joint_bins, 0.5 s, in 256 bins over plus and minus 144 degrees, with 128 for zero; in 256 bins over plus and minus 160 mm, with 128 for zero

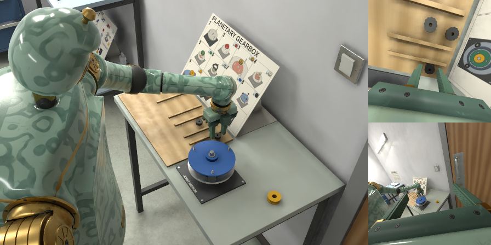R joints 21 60 22 107 -73 87 -64, 414 -332 1318, 39 92 -7, 92 -39 -6, 110. L joints 29 45 -25 75 82 -106 -25, 452 442 833, -2 1 -100, 90 43 -1, 37. Torso joints 397. Base. Camera 256 -589 1867, 5 73 -69, 100 -7 0

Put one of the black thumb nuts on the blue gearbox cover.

128 128 128 128 128 128 128 255 128 127 128 127 127 129 127 85 128 128 128 128
